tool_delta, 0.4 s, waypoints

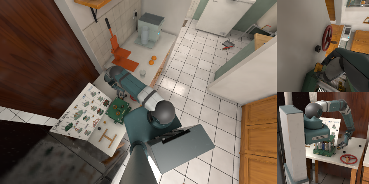R -174 882 356, 2 60 -80, 99 10 9, 10, tips 15 29 124, 16 64 125, 7 45 63. Base. Camera 929, 0 90 44, 100 0 0

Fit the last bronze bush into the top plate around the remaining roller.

R518466473515535456490t501512497i502489496m500500501 B500500500
